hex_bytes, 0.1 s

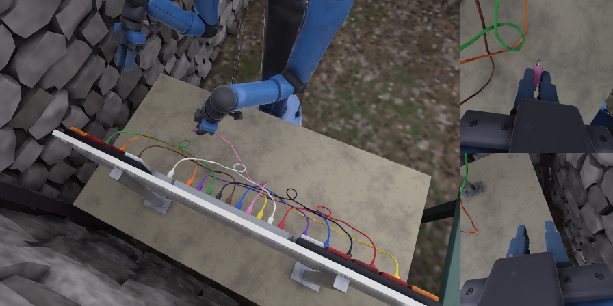R -399 746 632, -39 74 -54, -81 0 59, 26. L -148 866 440, -42 90 4, 9 -1 100, 11. Base. Camera 1042, -5 93 37, 100 5 0

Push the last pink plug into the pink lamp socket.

800800800800800800B808E37677AF8BC809686FED800800800
